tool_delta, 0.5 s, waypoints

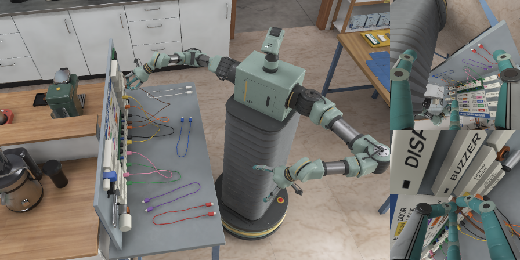R -421 1176 1411, -78 62 -11, 61 78 9, 5, tips 0 -4 140, 14 3 144, -14 3 144. L 276 1205 772, -41 85 34, -22 27 -94, 142, tips 0 82 147, 71 -41 147, -71 -41 147. Base. Camera 1491, -3 74 67, 100 4 0

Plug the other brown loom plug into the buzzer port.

R504498503500500501510t500505498i465490472m535491472 L500500500
